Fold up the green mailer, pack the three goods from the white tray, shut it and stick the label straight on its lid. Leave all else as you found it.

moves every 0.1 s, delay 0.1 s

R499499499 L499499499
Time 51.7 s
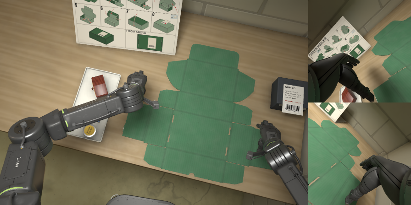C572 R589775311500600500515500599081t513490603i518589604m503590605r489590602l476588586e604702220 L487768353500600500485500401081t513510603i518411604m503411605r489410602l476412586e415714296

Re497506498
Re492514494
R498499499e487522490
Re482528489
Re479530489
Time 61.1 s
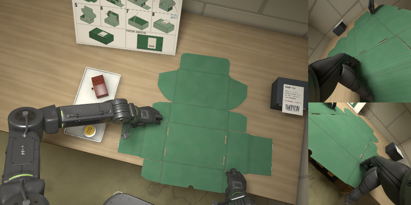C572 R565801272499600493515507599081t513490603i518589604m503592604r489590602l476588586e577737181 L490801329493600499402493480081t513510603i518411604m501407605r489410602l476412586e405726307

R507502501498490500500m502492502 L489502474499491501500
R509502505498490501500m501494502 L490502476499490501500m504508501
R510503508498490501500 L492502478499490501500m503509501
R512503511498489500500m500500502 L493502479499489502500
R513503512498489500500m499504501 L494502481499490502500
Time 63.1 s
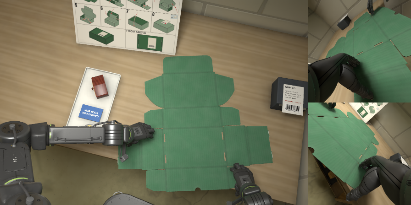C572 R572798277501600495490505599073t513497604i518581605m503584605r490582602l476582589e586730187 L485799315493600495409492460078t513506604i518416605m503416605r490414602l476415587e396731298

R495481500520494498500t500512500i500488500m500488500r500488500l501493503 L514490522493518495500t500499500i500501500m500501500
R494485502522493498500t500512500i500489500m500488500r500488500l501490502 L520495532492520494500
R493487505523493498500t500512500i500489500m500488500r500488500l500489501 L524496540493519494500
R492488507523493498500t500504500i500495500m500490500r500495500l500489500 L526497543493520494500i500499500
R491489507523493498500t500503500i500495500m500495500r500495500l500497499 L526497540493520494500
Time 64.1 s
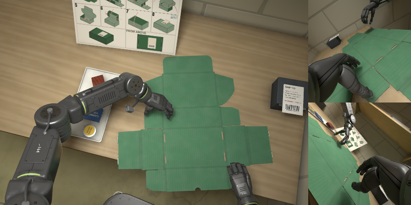C572 R566786283502583556470447579023t513523604i518557605m503560605r490561602l477563592e581729174 L502797338500597476401503513075t513505604i518416606m503416605r490416602l476416588e425727310

R476501495520497501500 L502519499
R462505483516501504500m500501500
R452510471512504506500 L498504499
R449515463510505507500 L498504499
R456522460510506507500 Lm499499501
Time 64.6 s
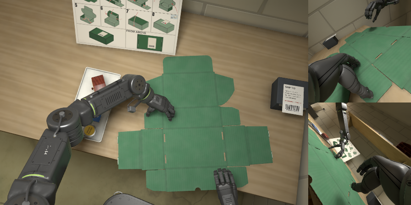C572 R552788278499566575472427563030t513518604i518561605m503561605r490561602l477563592e569737169 L503802338500597476401504516076t513505604i518416606m504417605r490416602l476416588e433730308

R466532460510506508500
R478537470510506508500 Lt499500501
R488535489508505507500 Lm499498501
R495526509506504504500
R499513523 Lm499498500
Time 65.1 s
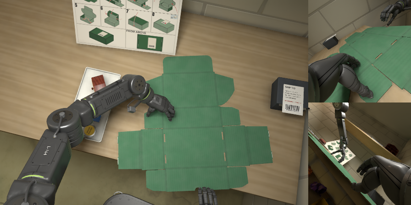C572 R541800266499554584486417553030t513518604i518561605m503561605r490561602l477563592e551744163 L503802338500597476401504516076t513505605i518416606m504417605r490416602l476416588e434730308

R500504524
Lm499497500
hold
Lt498500500
hold
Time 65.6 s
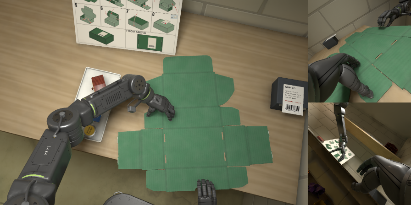C572 R541802273500553585487416552030t513518604i518561605m503561605r490561602l477563592e549749170 L503802338500597476401504516075t513505605i518416606m504417605r490416602l476416588e434730308

Lt498500499m498496501
hold
hold
R500500501
hold
Lt498499500
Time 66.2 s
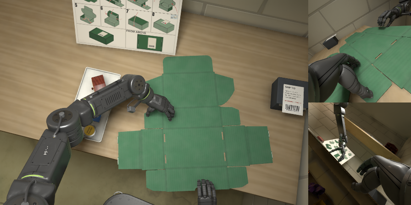C572 R541802273500553585487416552030t513518604i518561605m503561605r490561602l477563592e549749170 L503802338500597476401504516076t513505604i518416606m504417605r490416602l476416588e434730308

hold
Lm498496500
Lt497499500
hold
R500499500
R500494500
R500486501499500501500t500502500i500498500m500498500r500498500l500498500
R500473503494500501500t500507499i500497500m500499500r500495500l500495500 Lt497499501
R501461506489500500500t501516496i500493498m500497499
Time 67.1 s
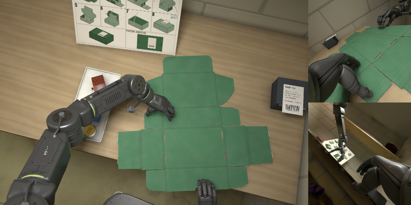C572 R541801273500553585487416553030t513518604i518560605m503560605r490560602l477562592e549748169 L503802338500597476401504516076t513505604i518416606m503417605r490416602l476416588e433730308

R500454510486500500500t502525492i500489497m500495498 Lm498496500
R500452514485500500500t502524491i500489497m500494498
R499453518484500500500t502518492i500491497m500495498
R499455522483500500500t502514493i499492497m500496499 Lm498495501
R499458527483500500500t502512494
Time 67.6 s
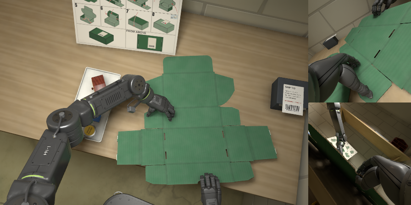C572 R541783277500569573488428568002t514538599i518551603m504554603r490556602l477558592e551743161 L503802338500597476401504516076t512505605i518416606m503417605r490416602l476416588e434730308

R499461531483500500500t502516493i499487496m500494500r500495500l500495500 Lt498500499m499495501
R500465535482499499500t502515493r500494500l500494500 Lt499501500m499498500
R500469539481500500500t503514494r500494500l500494500 Lt500496501i500503501m500501500
R500474543480500500500t502512495i500490497r500495500l500495500 Lt501490502i500506501m501503500
R500478547479500500500t502507498i501493498m500499500 Lt501490502i500505501
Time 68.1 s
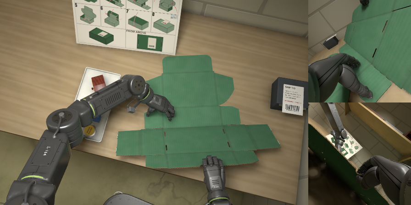C572 R541767289499585553487448584000t513538600i517549603m503549603r490551602l477552592e552750173 L503802338500597476401504516076t512505605i518417606m502417605r490416602l476416588e434730308

R499484550478500500500t502503500i501496500m500501501 Lt501491501
R498488552477500500500t502500501i501500501m500502502 Lt500493502
R498491552478500500500t501499501i500502501m500502501e516494592 Lt500494501i500499500
R499493552478500499500t500498501i500503501m500502501e523481587 Lt499495501m500501501
R499495550480500499500i500500501m500499500r500498500l500498500e529468580 Lt499496500i500498499
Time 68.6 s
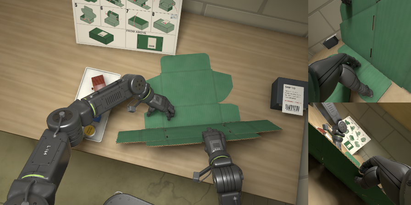C572 R541760308499597524487476596003t514534603i518548604m503550605r490547602l476549592e557756210 L503802338500597476401504516072t514503605i518422607m503417605r490416602l476416588e434729308

R500497547481500499500t499493502i500504501m500502501r500506500l500504500e532459571
R501499533487500500500t499493501l500506500e524467548
Rt499493501e514481524 Lt499497501i500499500
Ri500501500 Li500499500m500501500
Rt499502500i500497500m500497500r500496500l501496500 Lt498498500i500498500
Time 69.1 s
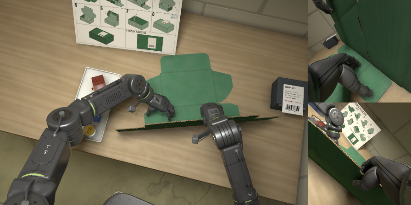C572 R541759325500600500487500599016t513523605i518553605m503552605r490553602l476554592e567743236 L503802339500597476401504516073t514504605i518419606m504417605r490416602l476416588e433729308

Ri500495500m500495500r500494500l501494500 Lt498499500
R500500500m500494500l500494500
Rt500503499i500495500m500494500r500494500l500494500 Lt499499500m500500501
Ri500495500m500494500r500494500l500495500
Ri500495500
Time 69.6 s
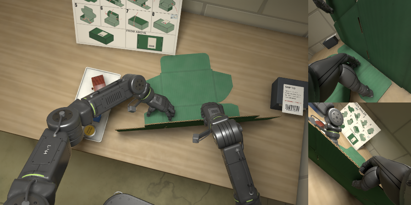C572 R541759325500600500487500599011t513523605i518548605m503546606r490547603l477548592e568743236 L503802338500597476401504516074t514504605i518417606m503417605r490416602l476416588e433729308

Rt500506499i500498499m500499499r500495499l500496499 Lt499500500
Rt501517495i499494497m500498498
Rt502528489i499489494m500495496r500498500
Rt504532483i499486492m501493495
Rt504529484m501493496r501494497
